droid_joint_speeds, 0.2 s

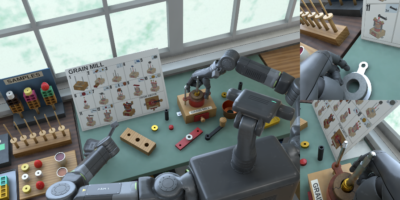R joints 79 34 -71 83 92 -60 3, 552 -62 121, -21 21 -95, 70 72 0, 45, tips 15 6 125, 15 88 126, 6 44 74, -10 40 66, -21 39 60. L joints 87 79 -108 117 32 -62 119, 461 415 19, 24 -18 -95, -61 -79 -1, 51, tips 15 -2 124, 15 -92 125, 6 -43 74, -10 -41 66, -21 -40 59. Torso joints 255. Base. Camera -461 348 1387, 63 -12 -77, -27 -96 -7

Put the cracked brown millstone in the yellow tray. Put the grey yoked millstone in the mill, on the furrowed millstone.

[-0.01, -0.01, 0.00, -0.01, 0.00, 0.01, 0.00, 0.53, 0.000, 0.000, 0.000, 0.000, 0.000, 0.000, 0.000, 0.000, 0.000, 0.000, 0.000, 0.000, 0.000, 0.000, 0.000, 0.00, 0.00, 0.00, 0.00, 0.00, 0.00, 0.00, 0.47, 0.000, 0.000, 0.000, 0.000, 0.000, 0.000, 0.000, 0.000, 0.000, 0.000, 0.000, 0.000, 0.000, 0.000, 0.000, 0.000, 0.000, 0.000, 0.00]
